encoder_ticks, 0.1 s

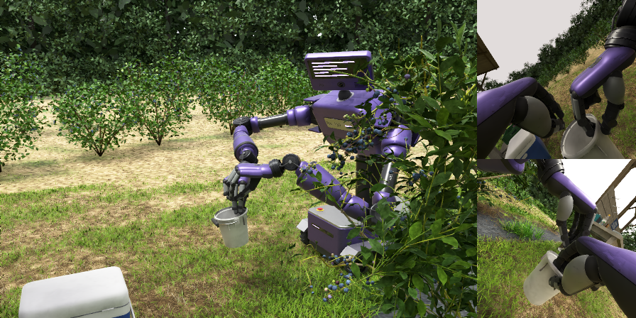R joints 108 35 -102 108 22 -29 64, 865 12 406, 26 29 -92, 62 68 39, 1, tips 27 74 216, 40 107 218, 12 95 220, -17 75 98, -39 73 89. L joints 60 25 -33 115 27 -57 15, 922 89 512, 43 -27 -86, -72 47 -51, 1, tips 25 -67 218, 37 -96 220, 7 -91 218, -22 -89 213, -48 -93 192. Torso joints 10. Camera 1690 1981 1123, -38 -90 -20, -92 39 -2
3274,2452,884,3274,2299,1715,2780,1,27,74,216,40,107,218,12,95,220,-17,75,98,-39,73,89,2732,2331,1674,3360,2358,1394,2218,1,25,-67,218,37,-96,220,7,-91,218,-22,-89,213,-48,-93,192,10

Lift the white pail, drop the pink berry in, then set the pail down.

3271,2453,888,3275,2293,1715,2781,0,28,96,208,40,98,216,10,76,211,-18,75,98,-38,73,88,2707,2331,1671,3349,2346,1426,2212,0,29,-75,215,36,-87,217,7,-91,218,-22,-89,213,-48,-93,192,10
